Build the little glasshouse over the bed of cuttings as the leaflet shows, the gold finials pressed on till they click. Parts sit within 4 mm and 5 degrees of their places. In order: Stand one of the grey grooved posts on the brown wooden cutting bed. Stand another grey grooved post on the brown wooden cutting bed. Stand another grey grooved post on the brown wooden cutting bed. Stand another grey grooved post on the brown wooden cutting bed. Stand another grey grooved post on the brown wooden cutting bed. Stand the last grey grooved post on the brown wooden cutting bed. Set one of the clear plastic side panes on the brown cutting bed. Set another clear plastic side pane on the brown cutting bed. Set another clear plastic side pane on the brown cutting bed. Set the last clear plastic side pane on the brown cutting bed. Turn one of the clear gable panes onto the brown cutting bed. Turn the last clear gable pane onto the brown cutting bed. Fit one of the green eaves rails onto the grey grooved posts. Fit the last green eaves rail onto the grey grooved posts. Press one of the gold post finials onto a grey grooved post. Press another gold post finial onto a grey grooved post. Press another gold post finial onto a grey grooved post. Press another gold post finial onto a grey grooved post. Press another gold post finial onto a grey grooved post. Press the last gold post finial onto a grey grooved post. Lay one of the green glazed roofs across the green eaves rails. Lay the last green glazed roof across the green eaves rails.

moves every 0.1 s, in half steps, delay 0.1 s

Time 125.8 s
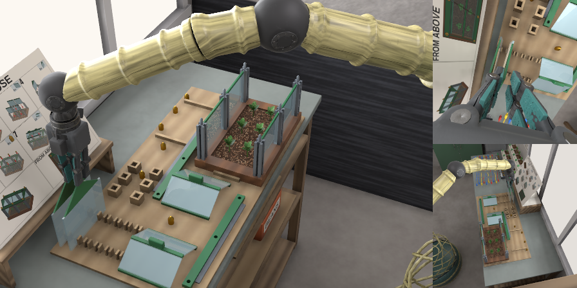C540 R420743512501600500590499457016e533645512

R500556500
R502544499
R502526499
hold
R500502500
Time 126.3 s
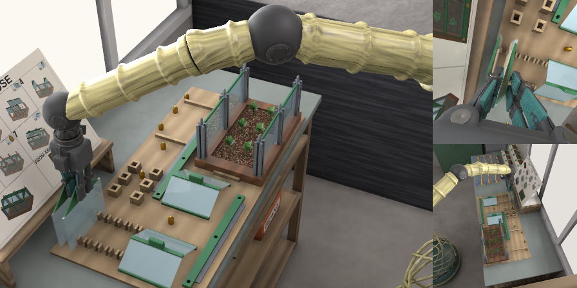C540 R420755512501600500590499457016e531652512

R500498500500500500484
hold
hold
hold
hold
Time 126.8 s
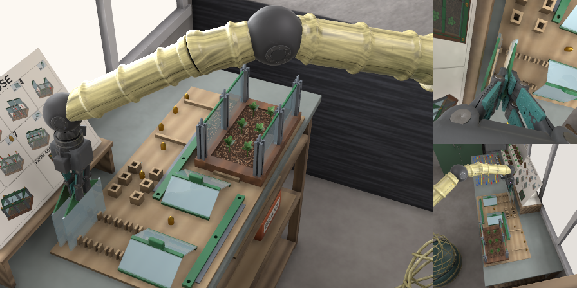C540 R420755512501600500590499457004e531652512

hold
R500484500
R500462500
R500432500
R504412502
R512400511500496500500
